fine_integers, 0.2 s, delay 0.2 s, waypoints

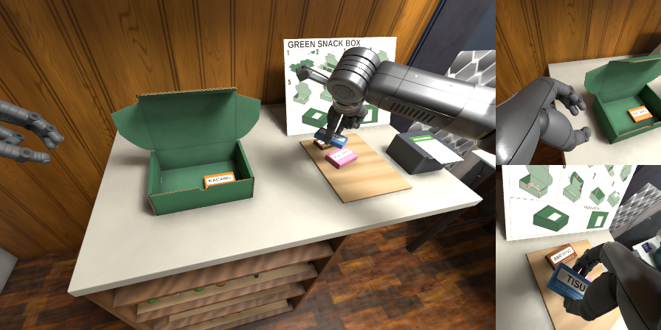R 573 -376 106, 1 0 -100, 63 -78 1, 40, tips 15 18 124, 23 73 126, 6 72 125, -10 41 57, -21 40 52. L 496 214 216, 0 -64 -77, -100 -1 0, 26, tips 15 -26 124, 24 -68 126, 6 -67 126, -10 -40 66, -21 -39 60. Base. Head -14 34. Camera 163 -22 446, 69 -20 -69, -24 -97 4
57320,-37588,10568,29581,10460,100,3957,1517,1788,12429,2342,7255,12557,624,7235,12503,-960,4119,5737,-2125,4029,5223,49626,21430,21597,18247,-18086,6637,2599,1494,-2640,12431,2415,-6766,12563,624,-6711,12551,-965,-4020,6595,-2135,-3893,5973,0,0,0,-2493,6007

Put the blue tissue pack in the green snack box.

54520,-26958,11246,27567,15097,103,2570,1619,3230,12226,2276,6517,12433,563,6519,12314,-1045,4187,5601,-2147,4179,5080,49634,21455,21556,18218,-18098,6712,2572,1513,-2713,12464,2413,-6772,12562,616,-6678,12518,-970,-4033,6541,-2070,-3876,5921,-1,-13,-7,-2486,6006
